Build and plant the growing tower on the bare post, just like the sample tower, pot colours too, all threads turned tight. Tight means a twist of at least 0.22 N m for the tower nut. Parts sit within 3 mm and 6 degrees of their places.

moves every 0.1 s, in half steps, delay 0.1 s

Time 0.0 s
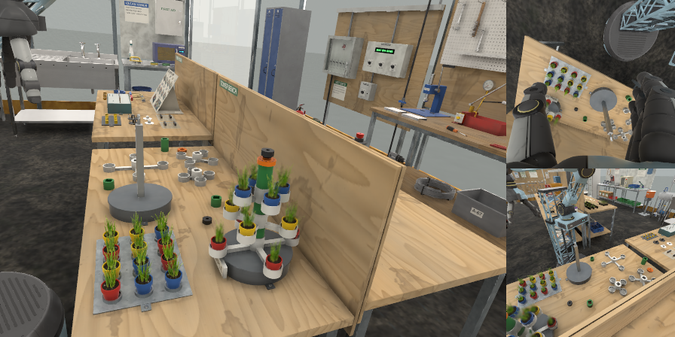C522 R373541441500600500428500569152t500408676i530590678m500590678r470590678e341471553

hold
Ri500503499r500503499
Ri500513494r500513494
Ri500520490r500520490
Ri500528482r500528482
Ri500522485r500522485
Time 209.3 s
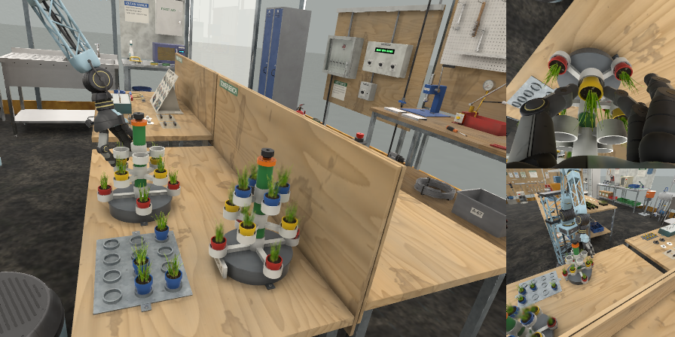C522 R390618535526596490534501594041t500467676i530600673m500531678r470600673e308457523

hold
R500502500t500499500m500501500
Rt500499500m500501500
Rt500496500m500503500
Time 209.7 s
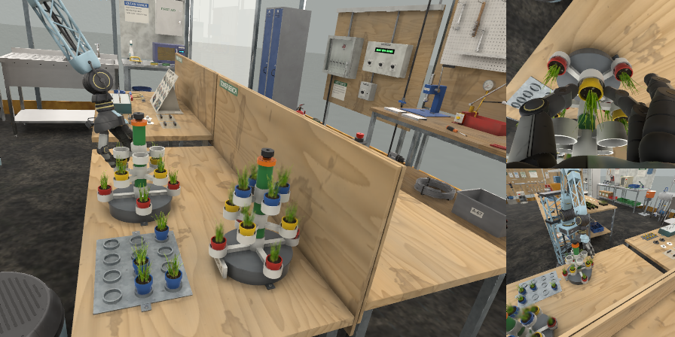C522 R390619535526596490534501594044t500466676i530600673m500533678r470600673e308457523

Rt500492500i500508496m500507500r500508496
Rt500492500i500514492m500507500r500514491
Ri500516490r500518488
Ri500515489r500515489
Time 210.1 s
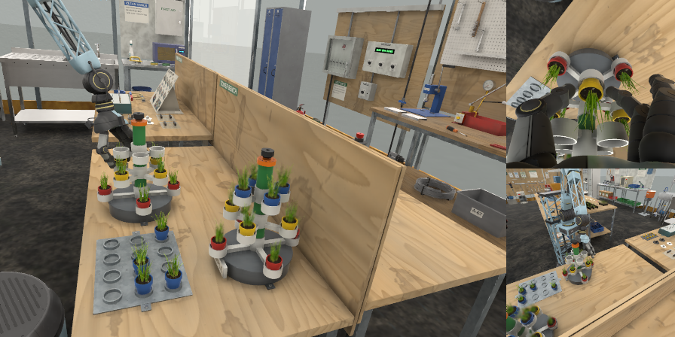C522 R390619535526596490534501594056t500459676i530609669m500539678r470609668e308457523

R498498501i500512491r500510493
R492480502r500507495
R487454505i500505496r500504497
R485426506
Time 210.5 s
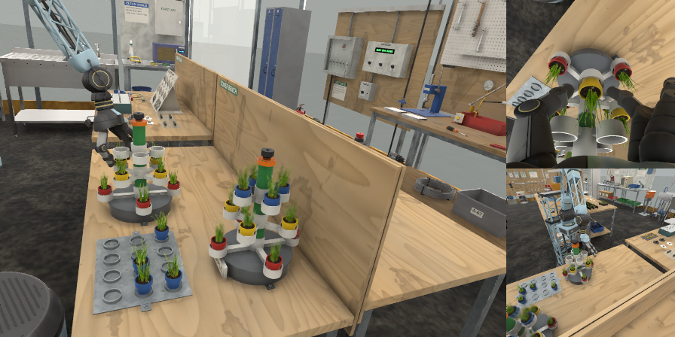C522 R389616535526596490534501594059t500458676i530624658m500540678r470623658e307457522

R487410505
R500394500
R517382493
R536378486
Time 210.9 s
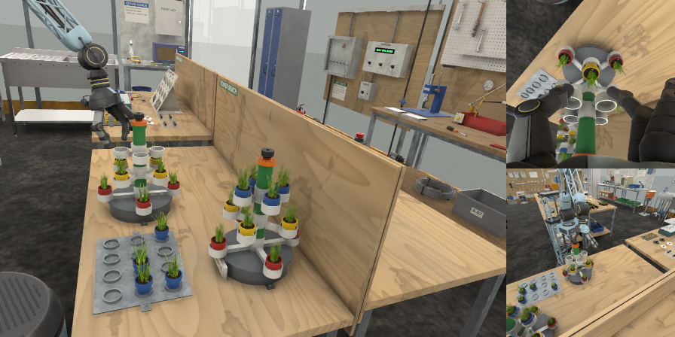C522 R387596536526596490534500594060t500457676i530625657m500540678r470624657e292451513

R552382479
R568390471
R580402467500498500500
R588428461
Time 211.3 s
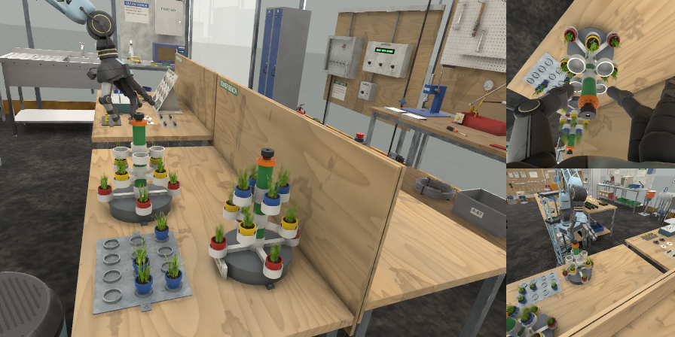C522 R401569530526596491533500594060t500457676i530625657m500540678r470624657e285450506

R590456456500498500500
R593492445
R593520436500498500500
R586550428
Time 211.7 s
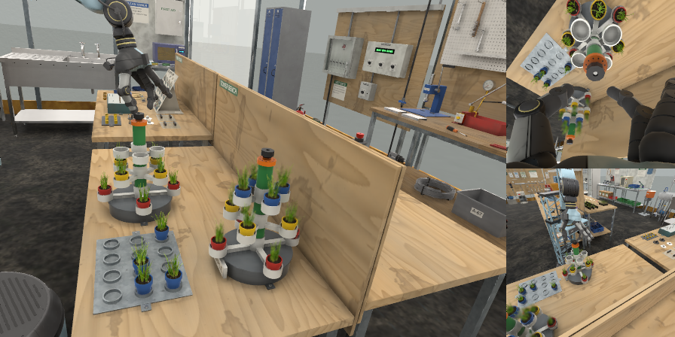C522 R420565519525596492532500595060t500457676i530625657m500540678r470624657e298452509

R581570422499498498500
R572584422
R566590423498498496500
R558596425
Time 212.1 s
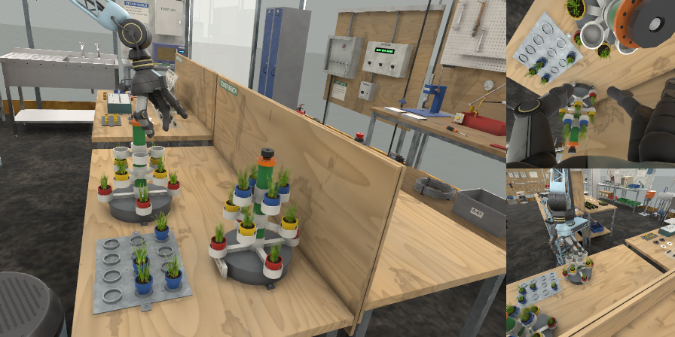C522 R434579505525596491531500595060t500457676i530625657m500540678r470624657e312457511

R550602427501498497500
R543608430
R535612432
R522618439499498498500
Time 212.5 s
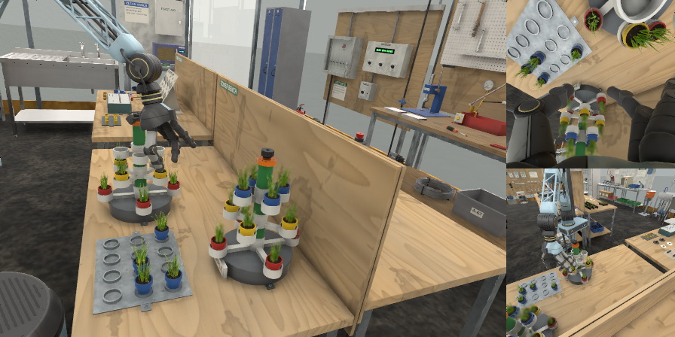C522 R445604488525596492530500595060t500457676i530625657m500540678r470624657e335468506

R512622444
R499624455
R487622466
R479606482
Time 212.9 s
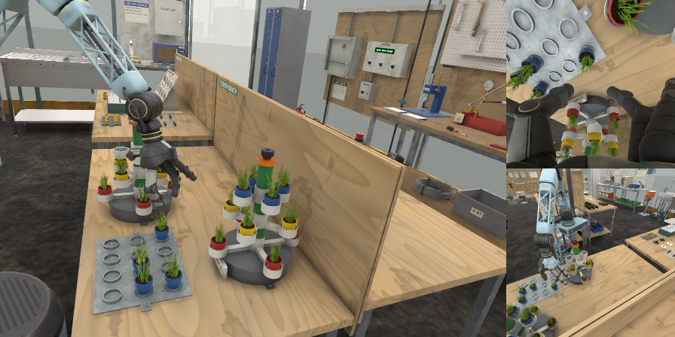C522 R446626479525596492529500596060t500457676i530625657m500540678r470624657e347476501

R477586494
R481562503
R490542503
R496522500
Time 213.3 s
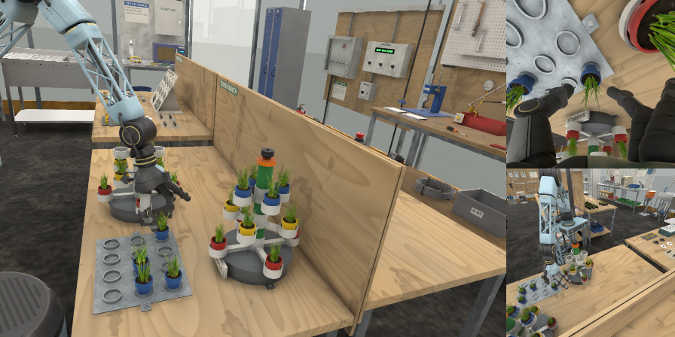C522 R442644478526596492529500596060t500457676i530625657m500540678r470624657e356485498

R500508500
hold
R500500500
hold
hold
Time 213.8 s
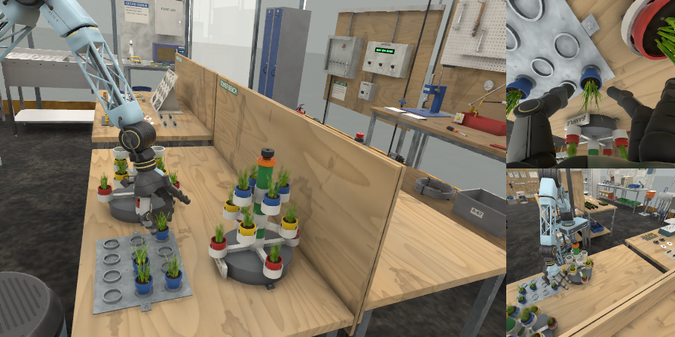C522 R442645478526596492529500596060t500457676i530625657m500540678r470624657e357485498

R500508500
R498516501t500502500m500498500
R498520501t500505500m500495500
R500520500t500503499i500498501r500499501
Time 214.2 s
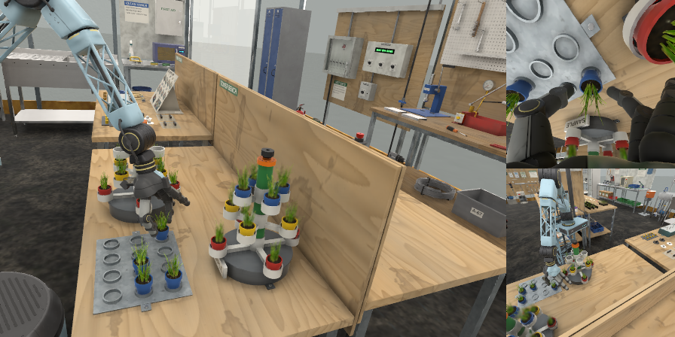C522 R442647478526596492529500596058t500458676i530625657m500540678r470624657e358486498

R500516500t500501500i500500499m500499500r500500499
R500512500t500503500i500501499m500498500
R498506501t500506500m500495500r500501499
R500504500t500510500i500501500m500495500
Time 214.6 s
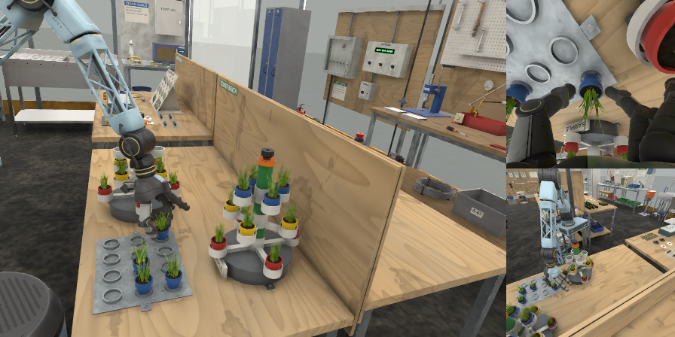C522 R442650478526596492529500596052t500461676i530625656m500536678r470621660e360488497

Rt500505500m500495500
Rt500505500m500495500
Rt500501500m500499500
Rt500504499i500498502m500495499r500500499
R500496500t500505499i500493506m500493498r500496503
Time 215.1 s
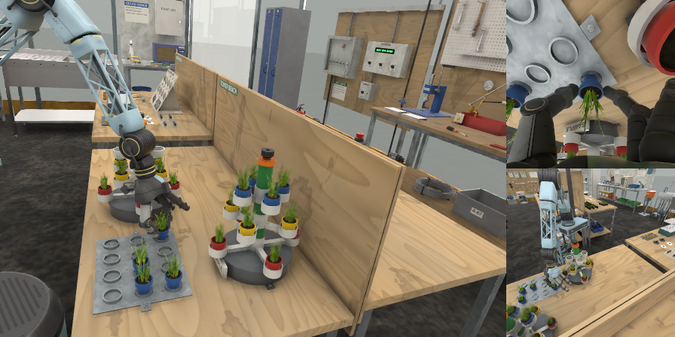C522 R442651478526596492529500596041t500467676i530625657m500532678r470623659e360489497

R500478500t500506499i500491508m500492498r500493505
R501452497i500491507m500492498r500495504
R500422491500498500500i500492506r500497502
R497400481i500494505
